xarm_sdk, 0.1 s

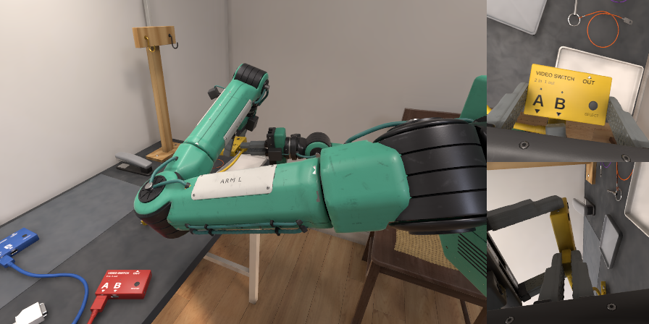R 557 398 130, 37 92 -12, 6 -15 -99, 9. L 583 426 135, 27 18 -95, 84 -53 14, 90. Camera -164 500 476, 87 -12 -47, -13 -99 0
right.set_servo_cartesian([557.1, 398.0, 130.0, -96.8, -6.3, -20.9])
right.set_gripper_position(72)
left.set_servo_cartesian([582.5, 426.4, 134.8, 171.7, -17.2, 60.2])
left.set_gripper_position(693)

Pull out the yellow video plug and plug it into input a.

right.set_servo_cartesian([550.0, 386.9, 131.7, -97.5, -6.2, -20.2])
right.set_gripper_position(0)
left.set_servo_cartesian([582.8, 427.1, 134.8, 171.8, -17.5, 60.5])
left.set_gripper_position(615)
